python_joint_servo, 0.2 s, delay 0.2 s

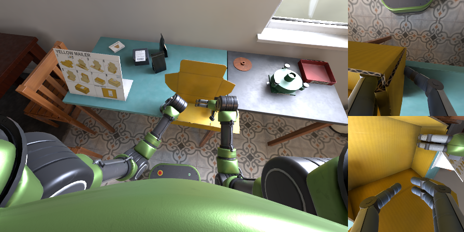R joints -1 -6 118 -1 -87 -80, 518 -130 905, 42 63 -66, -16 76 63, 20, tips 0 -18 145, 12 18 147, -12 19 147. L joints -31 6 95 -35 -106 -71, 476 45 807, 13 -12 -98, 13 99 -11, 3, tips 0 2 142, 12 -18 145, -12 -18 146. Torso joints 638. Base. Camera 94 3 1622, 43 2 -90, 5 -100 0
right.servo_j([-0.017, -0.100, 2.056, -0.019, -1.518, -1.397])
right.gripper.move(0.020)
right.move_thumb(0.000, -0.018, 0.145)
right.move_index(0.012, 0.018, 0.147)
right.move_middle(-0.012, 0.019, 0.147)
left.servo_j([-0.546, 0.098, 1.654, -0.613, -1.844, -1.241])
left.gripper.move(0.003)
left.move_thumb(0.000, 0.002, 0.142)
left.move_index(0.012, -0.018, 0.145)
left.move_middle(-0.012, -0.018, 0.146)
torso.move(0.638)
base.move(0.000, 0.000, 0.000)

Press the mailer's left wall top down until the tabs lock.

right.servo_j([-0.133, 0.009, 1.849, 0.298, -1.483, -1.210])
right.move_thumb(0.000, -0.019, 0.145)
right.move_index(0.012, 0.019, 0.146)
left.gripper.move(0.000)
left.move_thumb(0.000, -0.022, 0.126)
left.move_index(0.012, -0.001, 0.138)
left.move_middle(-0.012, 0.001, 0.137)
